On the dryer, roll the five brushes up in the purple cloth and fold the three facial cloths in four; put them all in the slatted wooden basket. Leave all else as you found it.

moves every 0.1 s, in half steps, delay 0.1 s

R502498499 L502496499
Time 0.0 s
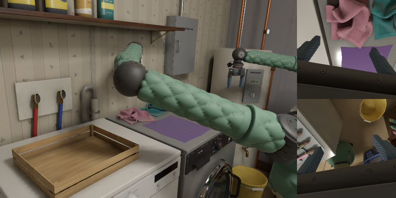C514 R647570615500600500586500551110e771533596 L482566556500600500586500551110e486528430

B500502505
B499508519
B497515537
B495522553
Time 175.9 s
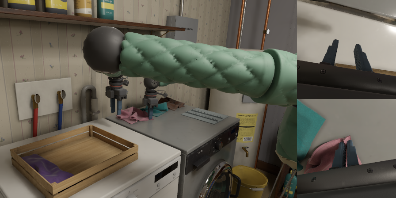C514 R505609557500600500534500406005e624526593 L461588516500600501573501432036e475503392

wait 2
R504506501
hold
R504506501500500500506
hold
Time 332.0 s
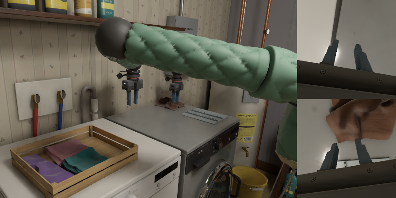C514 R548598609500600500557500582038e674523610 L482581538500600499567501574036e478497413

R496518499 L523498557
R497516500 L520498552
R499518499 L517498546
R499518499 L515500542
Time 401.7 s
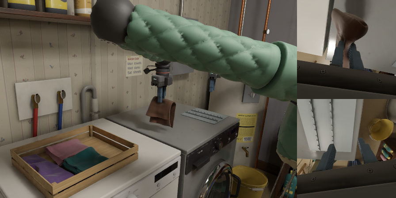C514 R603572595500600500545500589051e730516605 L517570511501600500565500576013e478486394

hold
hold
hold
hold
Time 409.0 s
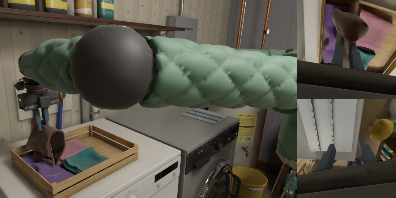C514 R603572595500600500545500589051e730516605 L412575430503600504564495577013e487507328

L528508526503500497497e491496521
L526514525504500496497e488494527
L526518525505500494497e489500523
L526522525505500494497
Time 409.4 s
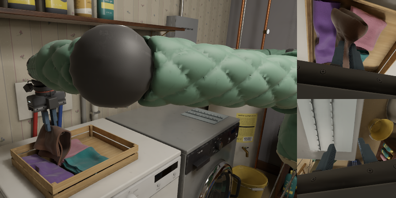C514 R603572595500600500545500589051e730516605 L416578436505600506564492576013e487507330

L526524525507500496497
L525530523507500496497
L522526523504500496497
L523522522501500499497
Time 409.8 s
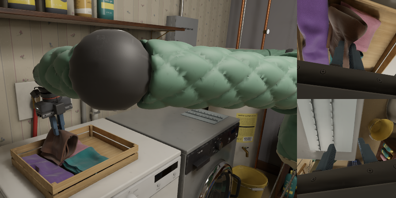C514 R603572595500600500545500589051e730516605 L421584441509599510564487576013e486509331

L522520521500500500497
L520518519500500500497
L519518518500500500497
L519518518500500503497
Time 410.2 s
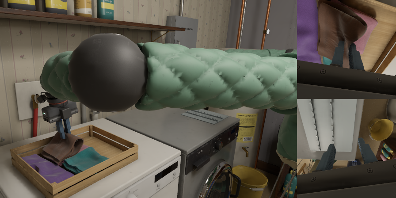C514 R603572595500600500545500589051e730516605 L425589445509599510564487576013e485510333

L517516516497500503497
L516514515497500503497e488496530
L516514515497500503497e490492529
L514514511497500503497e491498524
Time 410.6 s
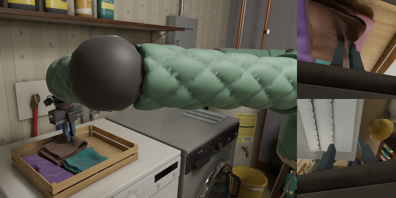C514 R603572595500600500545500589051e730516605 L428594449507599508564489576013e484509336

L513512510496500504497
L512512508495500506497
L510510510495500506497
L510510507492500506497
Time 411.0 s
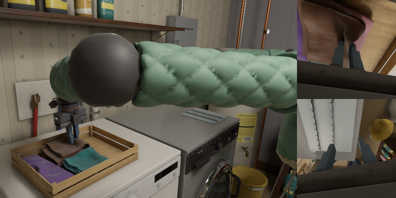C514 R603572595500600500545500589051e730516605 L430597451504600505564494576013e483509338

L509510505490500507497
L506504503495500506497
L503500500499500501497
L501496499500500500500
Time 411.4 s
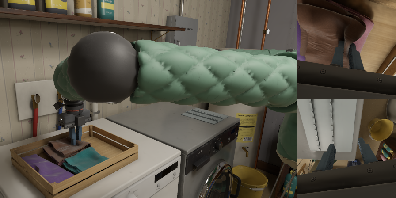C514 R603572595500600500545500589051e730516605 L431599452500600500564500577013e482509340

L503496500500500500497
hold
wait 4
L504498501
L506500505499502501512
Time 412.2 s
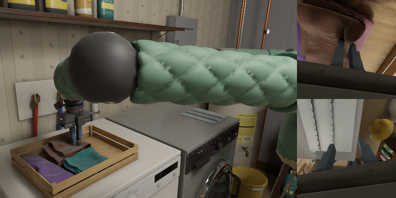C514 R603572595500600500545500589051e730516605 L431599452500600500564500577013e482509340

L507500507
L507498507500500500520
L507498507
L509500505501500501506
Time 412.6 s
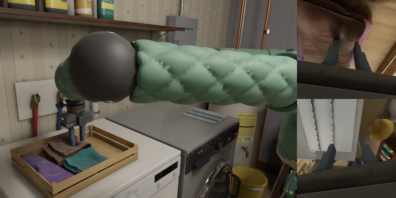C514 R603572595500600500545500589051e730516605 L432599453500600500565500576033e482509342

L509500505
L509498505500500500509
L510498507
L509498505500500500505
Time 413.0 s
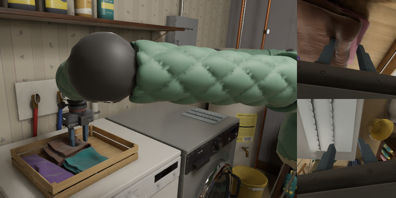C514 R603572595500600500545500589051e730516605 L433600455499600500565500576048e481509342

L509498505
L507496504
L506496503
L504494501
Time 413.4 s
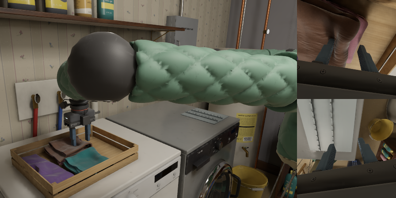C514 R603572595500600500545500589051e730516605 L434600456499600500565501576053e481509343

hold
hold
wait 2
L501490499
L501482499e495492517
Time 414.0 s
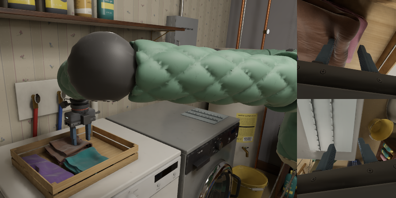C514 R603572595500600500545500589051e730516605 L434599456499600500565500576053e481509343

L501474499e496486516
L503470500e496488516
L503466500
L501462499500500497500
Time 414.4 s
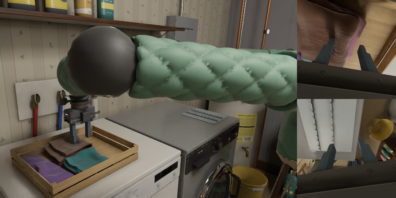C514 R603572595500600500545500589051e730516605 L434595456499600500565500576053e482506342

L501454499
L503450500500500500504
L504444501
L507438501500500500507
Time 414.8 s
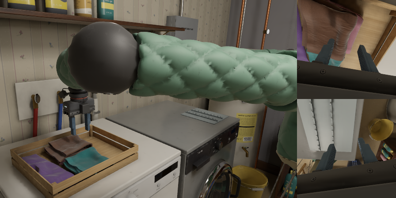C514 R603572595500600500545500589051e730516605 L434586456500600500565500576053e483504341

L509428503e498480514
L507432501e499476513
L504452501
L503480500
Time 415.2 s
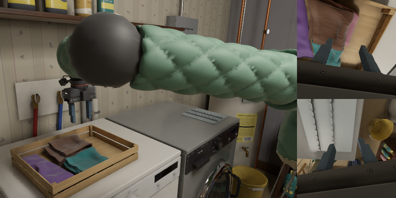C514 R603572595500600500545500589051e730516605 L435573457500600500565500576060e483500340

hold
hold
L519486485500500500505
L537474472500500500510
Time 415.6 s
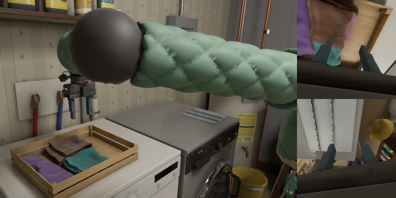C514 R603572595500600500545500589051e730516605 L435572457501600500565500576060e484500338

L547468465
L548468463500500500509
L546470463
L544470468500500500505e512498476
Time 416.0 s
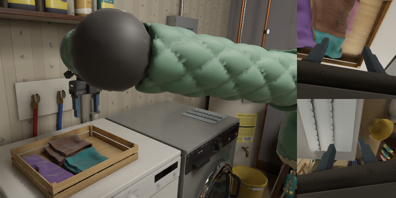C514 R603572595500600500545500589051e730516605 L445566450500600500565500576075e488502329

L544470468e513496474
L546468466500500500505
L547470465
L547470465500500500505
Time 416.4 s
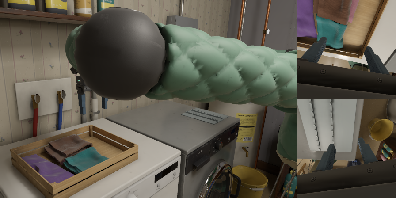C514 R603572595500600500545500589051e730516605 L453561443500600500565500576085e492503320

L546468466
L542472468
L528480479
hold
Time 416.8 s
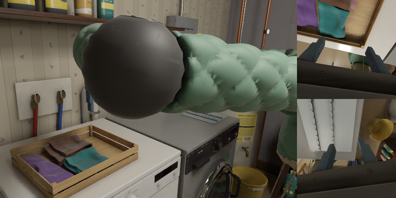C514 R603572595500600500545500589051e729516605 L462555436500600501565500576090e496506313

hold
hold
hold
hold
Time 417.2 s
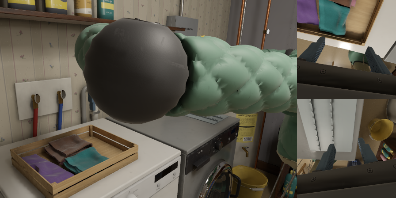C514 R603572595500600500545500589051e729516605 L462555436500600500565500576090e496506313

L506496500
hold
L504496501
hold
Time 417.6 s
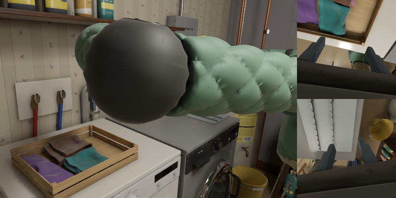C514 R603572595500600500545500589051e729516605 L463555436500600500565500576090e496506313

hold
hold
hold
hold
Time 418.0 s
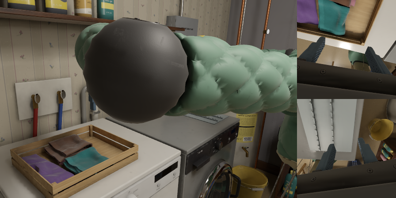C514 R603572595500600500545500589051e729516605 L463555436500600500565500576090e496506313

hold
hold
hold
hold
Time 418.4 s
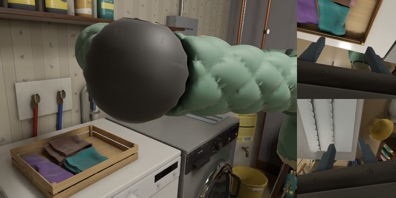C514 R603572595500600500545500589051e729516605 L463555436500600500565500576090e496506313

done
